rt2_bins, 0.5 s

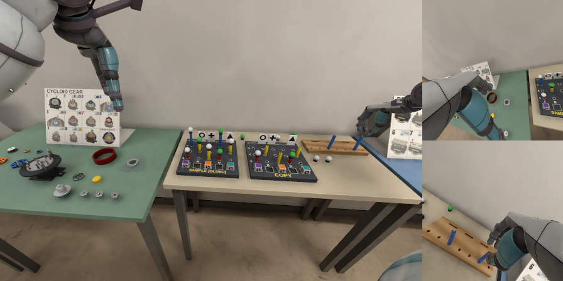R 437 -998 962, 5 -2 -100, 83 -56 5, 19, tips 21 38 153, 34 77 155, 9 78 154. L 717 -41 1208, 0 0 -100, -100 0 0, 119, tips 22 14 152, 30 -130 154, 6 -130 154. Base. Camera 229 -45 1351, 71 -42 -56, -50 -86 0

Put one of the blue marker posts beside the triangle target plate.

0 127 123 120 129 128 128 214 128 128 128 128 128 128 128 128 128 128 128 128 128 128 128 0 128 128 128 128 128 128 128 128 128 128 128 128
